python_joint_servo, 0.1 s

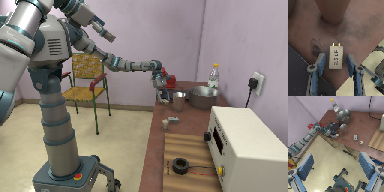R joints 63 54 -15 142 -88 83 54, 369 -140 431, 51 67 -55, 55 -74 -39, 96. L joints 39 40 -37 88 -118 72 -25, 574 242 24, 30 -36 -88, -76 -65 0, 48. Torso joints 337. Camera 569 -765 459, -11 92 -38, 99 12 0
right.servo_j([1.093, 0.940, -0.259, 2.482, -1.534, 1.451, 0.940])
right.gripper.move(0.096)
left.servo_j([0.674, 0.696, -0.639, 1.539, -2.059, 1.259, -0.428])
left.gripper.move(0.048)
torso.move(0.337)

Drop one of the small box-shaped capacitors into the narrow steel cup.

left.gripper.move(0.022)
